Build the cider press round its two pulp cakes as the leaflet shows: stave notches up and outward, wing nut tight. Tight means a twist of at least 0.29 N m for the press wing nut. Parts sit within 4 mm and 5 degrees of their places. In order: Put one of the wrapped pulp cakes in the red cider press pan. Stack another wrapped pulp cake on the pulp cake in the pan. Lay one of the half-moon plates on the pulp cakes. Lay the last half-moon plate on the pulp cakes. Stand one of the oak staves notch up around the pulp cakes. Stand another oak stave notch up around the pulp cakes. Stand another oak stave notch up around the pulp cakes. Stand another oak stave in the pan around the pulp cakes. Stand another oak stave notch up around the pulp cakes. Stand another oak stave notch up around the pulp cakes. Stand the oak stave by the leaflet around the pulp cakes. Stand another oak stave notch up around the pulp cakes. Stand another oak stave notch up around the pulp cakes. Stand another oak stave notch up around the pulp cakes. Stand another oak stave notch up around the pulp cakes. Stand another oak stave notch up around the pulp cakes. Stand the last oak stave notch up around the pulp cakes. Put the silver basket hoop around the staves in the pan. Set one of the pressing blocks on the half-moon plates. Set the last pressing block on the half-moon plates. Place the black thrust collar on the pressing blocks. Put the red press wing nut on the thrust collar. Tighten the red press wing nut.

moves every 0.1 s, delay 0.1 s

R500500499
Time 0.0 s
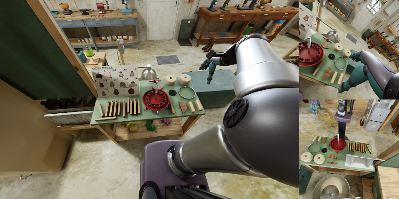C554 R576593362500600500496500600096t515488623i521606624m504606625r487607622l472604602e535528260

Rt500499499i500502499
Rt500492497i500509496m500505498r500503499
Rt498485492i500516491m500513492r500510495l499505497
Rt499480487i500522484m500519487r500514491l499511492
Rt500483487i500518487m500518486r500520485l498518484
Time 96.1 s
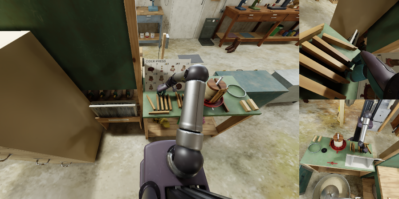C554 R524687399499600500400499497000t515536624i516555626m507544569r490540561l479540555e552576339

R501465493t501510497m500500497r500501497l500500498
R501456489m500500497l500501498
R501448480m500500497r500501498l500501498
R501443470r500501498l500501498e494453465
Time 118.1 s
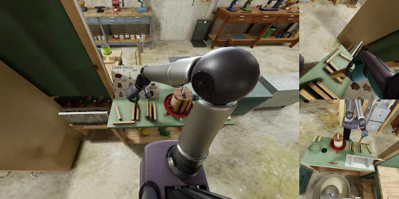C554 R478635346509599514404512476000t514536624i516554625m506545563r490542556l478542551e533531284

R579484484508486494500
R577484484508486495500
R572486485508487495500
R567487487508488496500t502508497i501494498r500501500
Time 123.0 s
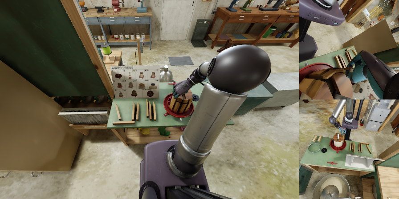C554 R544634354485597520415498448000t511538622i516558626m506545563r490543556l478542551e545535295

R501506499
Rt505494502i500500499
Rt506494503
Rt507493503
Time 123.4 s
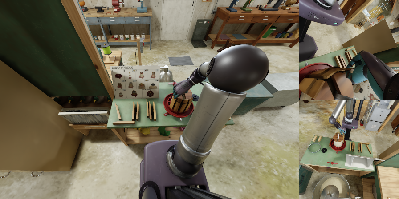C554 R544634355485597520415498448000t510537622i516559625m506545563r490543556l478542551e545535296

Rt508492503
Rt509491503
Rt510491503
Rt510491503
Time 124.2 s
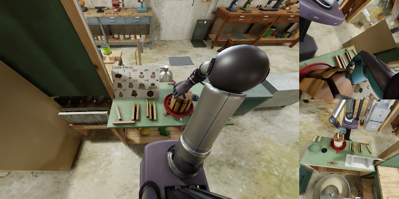C554 R544634355485597520415498448004t514533623i516559625m506545563r490543556l478542551e545535296

hold
Rt510491502
hold
R500507499
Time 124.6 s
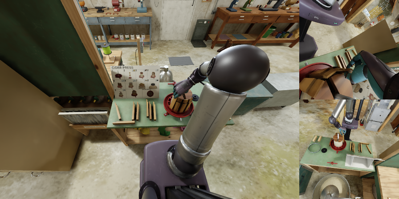C554 R544634355485597520415498448004t515532624i516559625m506545563r490543556l478542551e545535296

R500502499
R500495499t508492502
R498483500
R493473502498502500500t503496501
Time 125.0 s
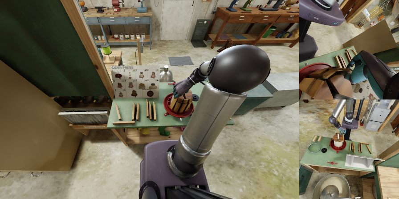C554 R544633354485597520415498448010t521527625i516559625m506545563r490543556l478542551e544534295

R476481506498505499500t497503500i500502501m500500502r500499501l500499501
R458501510497508498500t493505499i499504501m500501504r500497503
R444522514496510498500t493505499m500499506r500498506l500499504
R438534516495511498500m500499503l501499504
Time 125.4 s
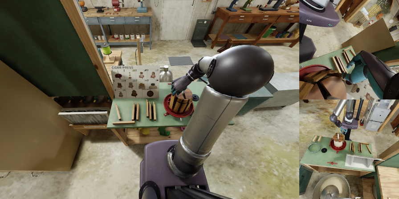C554 R536629357488598518412498452010t518528625i516562626m506545566r490541558l478541552e542534293

R436539516495512497500m500498505l501499506
R436540516496512497500m500499505r500500502
R436541516496512497500m500500505r500500502l501499504
R436541516496512498500m500500502r500500502l500500502e480515531
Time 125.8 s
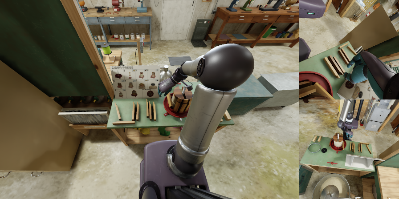C554 R519639361492599514407498463008t515530625i515563626m507543571r490540562l479539557e539536298

R436541516495512498500m500500502r500500502e477518533
R436541516496512498500r500500502e474521534
R436541516496512498500e473524534
R437541517496512499500e472527534
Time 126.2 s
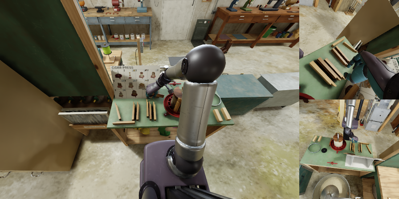C554 R499652366497600509403499475008t515530625i515563626m507543574r490540565l478539559e532541308

R437541517495512499500e470530534
R438541517495511499500e468532533
R442538515496510499500e469532529
R449534513497509500500e471530524
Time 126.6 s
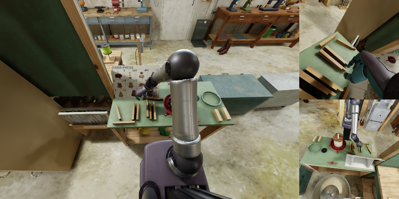C554 R479665372499600503401500487008t515530625i515563626m507543575r490540566l478539559e523550319

R461526510498507500500
R472519508
R483511505
hold
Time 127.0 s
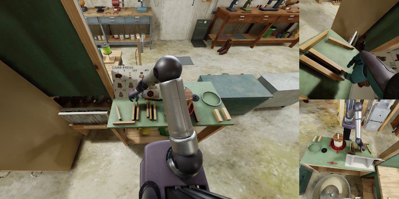C554 R464676375500600499400500496008t515530625i515563626m507543575r490540566l478539559e514559326

hold
hold
hold
hold
hold
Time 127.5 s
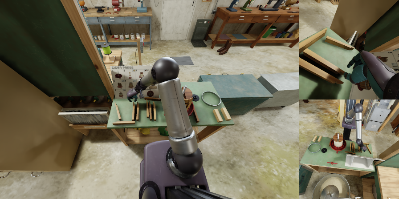C554 R462677376500600500400500496008t515530625i515563626m507543575r490540566l478539559e514560326

R501506499500501500500
R501513499
R501522499
R501526499
R501524499
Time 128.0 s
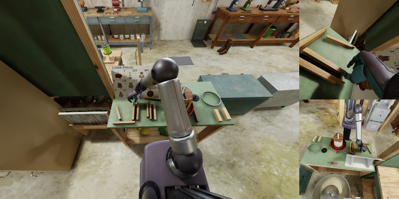C554 R462680376500600499400500497008t515530625i515563626m507543575r490540566l478539559e514562328

R501518499t500506500i501494500
R501511500
R501506499t500506500i501494500
Rt500506500i501494500
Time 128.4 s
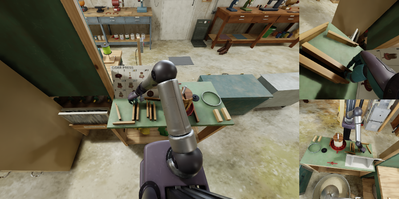C554 R462687376500600500400500497002t515534625i516559626m507543575r490540566l478539559e514566331

Rt500501500i501494500
R501500499t500504498i501495498m500500499
Rt500509496i501492496m500500498r500500498l501500499
Rt501514495i501489495m500500497r500500497l501500497
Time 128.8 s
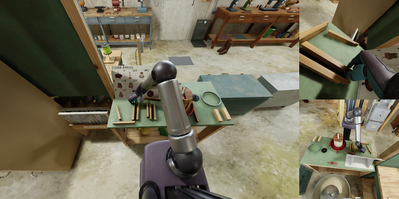C554 R462688376500600500400500497000t515535625i517555626m507543574r490540566l478539559e514567332

Rt501513496m500500497
R501496499t501511497i502489496m500500497r500500497
R501491499t501509497i502490496m500500497r500500497l501500498
R501483498m500500497l501501498
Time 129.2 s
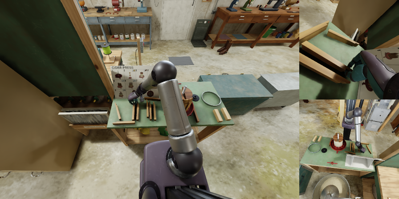C554 R462687376500600500400500497000t515537624i516556626m507543570r490540562l479539556e514566331

R501474497m500500497r500500497l500501498
R501464493i501491497m500500497l500500498e500476480
R501454488m500500497r500501497l500500498e501469473
R502447479t501508498m500500497l500501498e503462464
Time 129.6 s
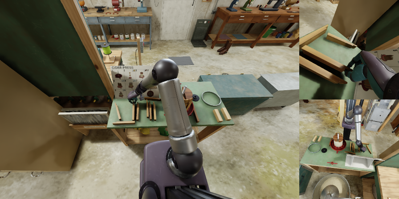C554 R462679375500600500400500497000t515537624i516556625m507543567r490540559l479540554e514559326

R502441467m500500497r500501498l500501498e506457456
R502439456m500501498r500501498e510454447
R502438448e513454440
R503442452500506501500e515458439
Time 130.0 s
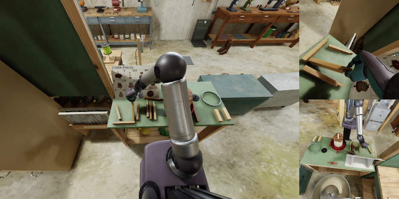C554 R463663367500600500400500497000t515536624i516556625m507544564r490541557l478541552e516549315

R503449463499516502500i501492497m500501499r499502499l500501499
R506457482499526503500
R508465500498533504500
R511471515499536505500
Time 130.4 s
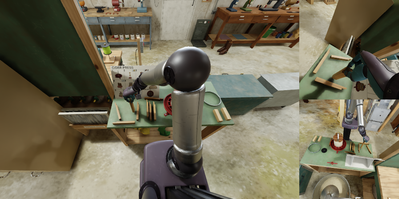C554 R464645355498600500401498515000t515536625i516555625m507545563r490543555l478542551e522535294

R512475523499538505500
R513478527500538505500
R513480528501538505500
R514481529502538505500
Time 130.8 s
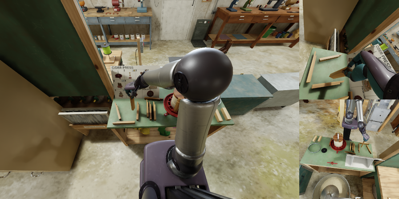C554 R467638362492600501416493553000t515537624i516555625m507545563r489543555l478542551e524532287

R514482529503538505500
R515483529503538504500
R514484527504537504500
R515484525504536503500
